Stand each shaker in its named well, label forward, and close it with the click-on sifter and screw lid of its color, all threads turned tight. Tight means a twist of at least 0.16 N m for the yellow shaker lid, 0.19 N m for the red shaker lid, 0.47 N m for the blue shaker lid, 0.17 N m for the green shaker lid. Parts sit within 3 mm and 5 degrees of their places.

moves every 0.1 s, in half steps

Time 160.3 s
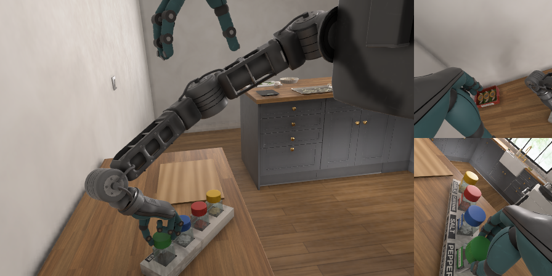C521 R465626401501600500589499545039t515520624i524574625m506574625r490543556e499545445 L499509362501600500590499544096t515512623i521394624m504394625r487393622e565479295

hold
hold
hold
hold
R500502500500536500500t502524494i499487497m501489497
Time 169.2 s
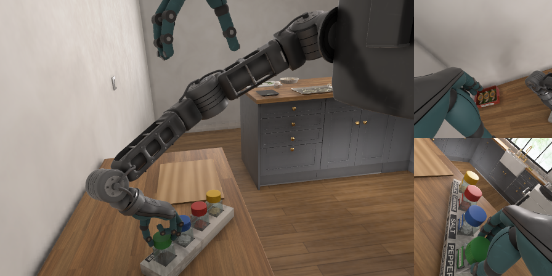C521 R465627401501600500589499545041t514519625i524575626m506575626r490540565e499546446 L499509362501600500590499544096t515512623i521394624m504394625r487393622e565480295

Rt504534489i498485496m499486494
R500500500t504532490i498484496m499485495r500500497
Rt504533490i498481496m500482495r500500497
hold
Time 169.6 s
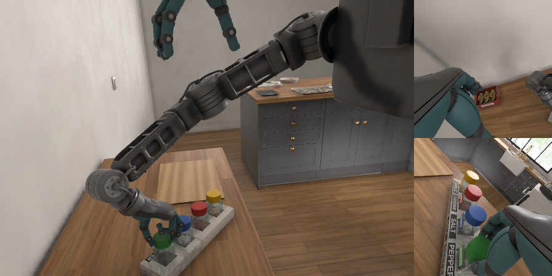C521 R465627401500600500589500545039t515521624i523575625m506574625r490540561e499546446 L499509362501600500590499544096t515512623i521394624m504394625r487393622e565480295

Rt503533489r500500497
hold
R498500499500520500500r500501497
R497502500500550500500
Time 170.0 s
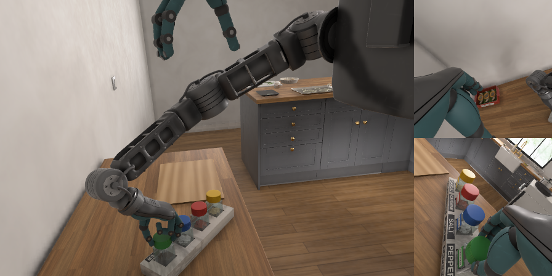C521 R465627401501600500594499535039t514521624i524574626m507574625r490541558e499546446 L499509362501600500590499544096t515512623i521394624m504394625r487393622e565480295

R499502502500578500500
R498502503500598500500t504533489m499483494r500501498
R499502502498610499500
R499502502497612500500
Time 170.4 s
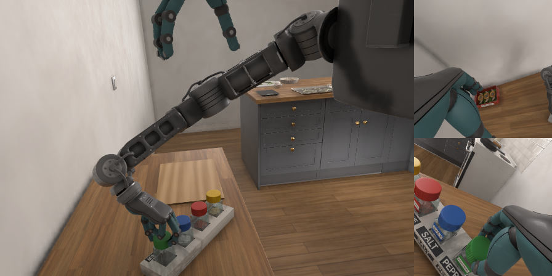C521 R465627401501600500593499463039t514521624i524575626m506574625r490542556e501549459 L499509362501600500590499544096t515512623i521394624m504394625r487393622e565480295

R499502502499606502500
R499502502500596500500
R499502502498580499500
R502502501497560500500
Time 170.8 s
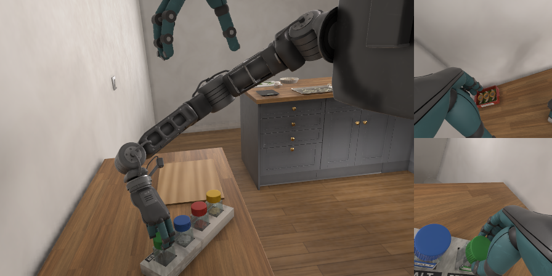C521 R465627401501600500552500414039t514521624i524574626m506574625r490542556e507550478 L499509362501600500590499544096t515512623i521394624m504394625r487393622e565480295

R500500500499546502500
R500500500500542500500
R498500499500536500500
R497500500499524502500t508533489r500501500
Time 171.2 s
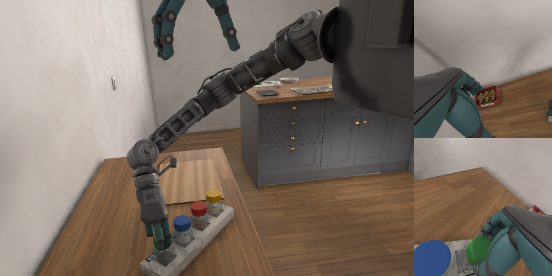C521 R466627401501600500526500404038t511521624i524574626m507574625r490542556e510549486 L500509362501600500590499544096t515512623i521394624m504394625r487393622e565480295

R497500500499516502500
R497500500500516500500
R497500500500516500500
R497500500499514502500t510533489
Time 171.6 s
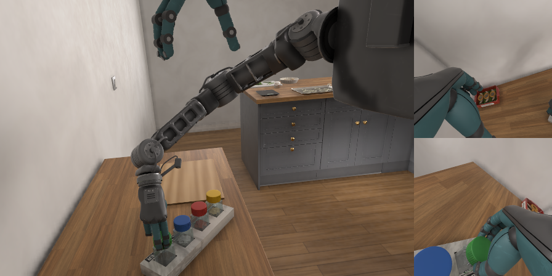C521 R466627401500600500516500401039t511521624i524574626m507574625r490543556e511549488 L499509362501600500590499544096t515512623i521394624m504394625r487393622e565480295

R497500500499514502500
R500500500500496500500
hold
hold
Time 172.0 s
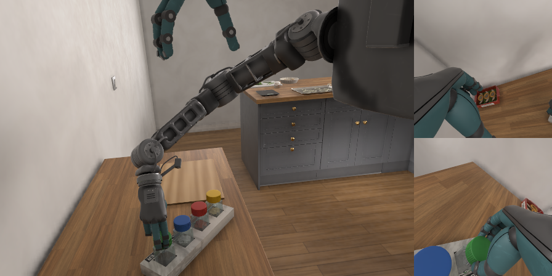C521 R466627401500600500517500402039t514520624i524574626m506574625r490543556e512549489 L499509362501600500590499544096t515512623i521394624m504394625r487393622e565480295

R500500500
hold
Rt505521495i499489498m499489497
Rt501504500i500498500m500498500
Rt500498500i500502500m500502500
Rt500497500i500504500m500504500
Rt501492500i499508500m500508500r500499502
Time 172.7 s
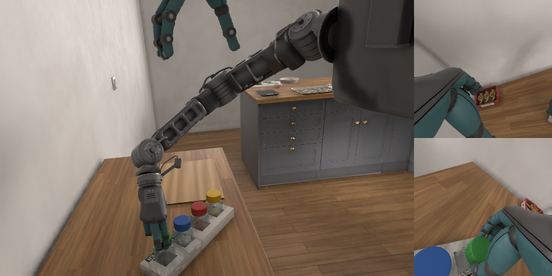C521 R466627401500600500517500401044t513518624i524576626m506576625r490543556e512549489 L499509362501600500590499544096t515512623i521394624m504394625r487393622e565480295

Rt501492500i499507500m500507500r500499505
Rt501495500i500503500m500503500r500499505
Rt501500500r500499505
Rr500499505
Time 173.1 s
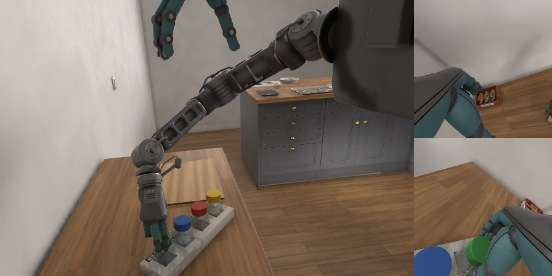C521 R465627401500600500517500401056t514511624i524582626m506582626r490542561e512549489 L499509362501600500590499544096t515512623i521394624m504394625r487393622e565480295

Rr500499504
R500490500r500499503
R500468500501500498500
R500444500
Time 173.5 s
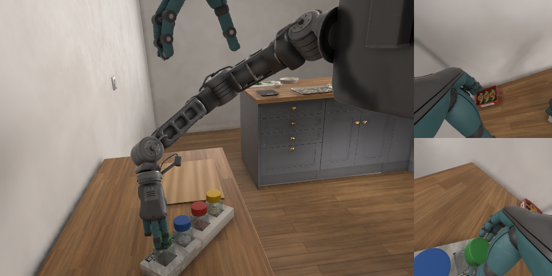C521 R466624402501600500517500401054t515512624i524582626m506581626r490540566e511547489 L499509362501600500590499544096t515512623i521394624m504394625r487393622e565480295

R503426500
R510420500t500497500i500503500m500503500
R516420499
R521430498500500500500
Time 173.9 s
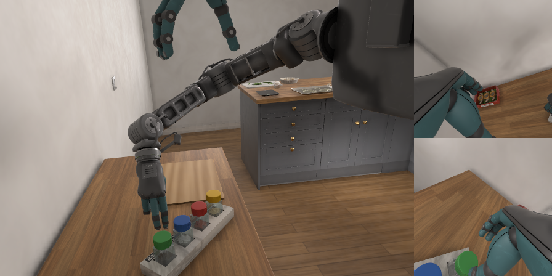C521 R467608401501600500517500401058t515511624i524584626m506583626r490540566e511541494 L499509362501600500590499544096t515512623i521394624m504394625r487393622e565480295

R521448498
R517468500
R507484500
hold
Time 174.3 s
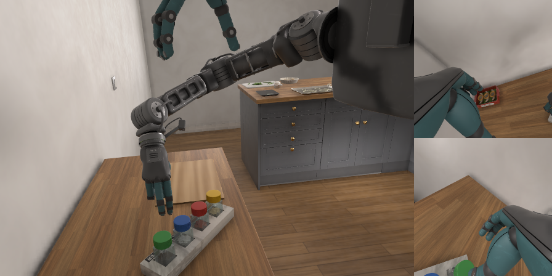C521 R471600401500600501517501401060t515510624i524584626m506584625r490540566e512537497 L499509362501600500590499544096t515512623i521394624m504394625r487393622e565480295

hold
R501500498
hold
hold
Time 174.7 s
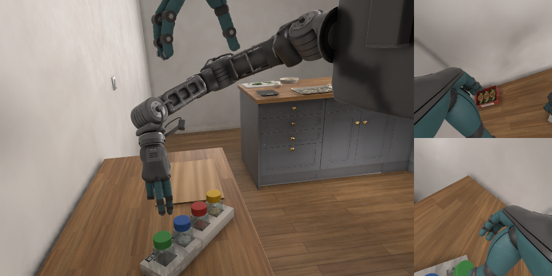C521 R471599401501600500517500401060t515510624i524584626m506584625r490540566e512537497 L499509362501600500590499544096t515512623i521394624m504394625r487393622e565480295

hold
hold
hold
hold
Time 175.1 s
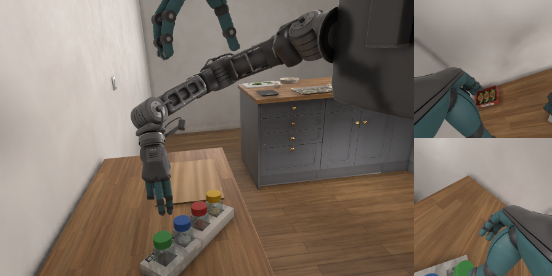C521 R471599401501600500517500401060t515510624i524584626m506584625r490540566e512537497 L499509362501600500590499544096t515512623i521394624m504394625r487393622e565480295

done
